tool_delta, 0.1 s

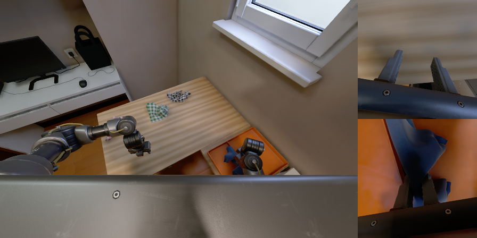R 373 760 166, 9 99 -11, -89 3 -46, 15. L -215 742 215, 0 100 0, 99 0 13, 50. Base. Head 0 58. Camera 824, 0 85 53, 100 0 0

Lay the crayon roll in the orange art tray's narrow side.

R499508504500500500495 L500500500 B500500500
